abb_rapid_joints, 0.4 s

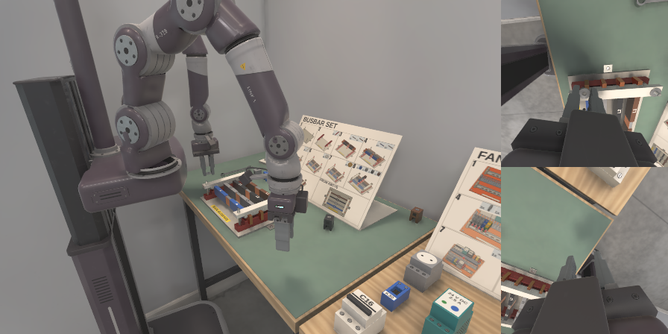R joints 45 14 41 101 0 24 -5, 293 -423 989, 0 0 -100, -64 -77 0, 36. L joints -28 17 32 134 7 -3 106, 245 90 965, 1 1 -100, 99 -10 0, 20. Torso joints 807. Base. Camera 60 -855 1361, 33 87 -38, 93 -37 -6
T_ROB_R: MoveAbsJ [45.0,13.8,41.4,100.8,0.0,24.1,-5.1], vmax, fine, tool0;
T_ROB_R: g_MoveTo 36.0;
T_ROB_L: MoveAbsJ [-28.4,16.9,31.6,134.5,6.6,-3.2,105.9], vmax, fine, tool0;
T_ROB_L: g_MoveTo 19.8;
Set_torso [806.5];
Set_base [0.0,0.0,0.0];

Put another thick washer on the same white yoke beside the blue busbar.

T_ROB_R: MoveAbsJ [45.0,13.8,41.4,100.8,0.1,24.0,-5.2], vmax, fine, tool0;
T_ROB_L: MoveAbsJ [-33.1,16.4,34.9,133.7,3.1,-4.6,112.2], vmax, fine, tool0;
T_ROB_L: g_MoveTo 0.5;
Set_base [-0.1,-0.2,0.0];
